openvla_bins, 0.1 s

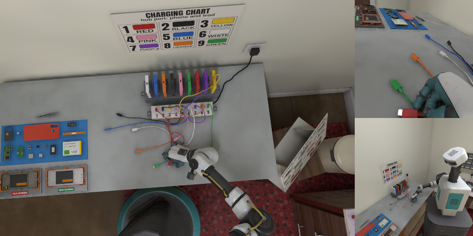R -33 207 1257, -32 48 81, -83 -56 1, 5, tips 18 32 106, 18 62 107, 6 43 73, -10 40 66, -22 39 59. Base. Camera 2091, -1 -17 -99

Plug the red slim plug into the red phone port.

128 129 129 129 127 126 3 128 130 128 129 126 127 128 127 125 128 128 126 129 128 126 128 128 128
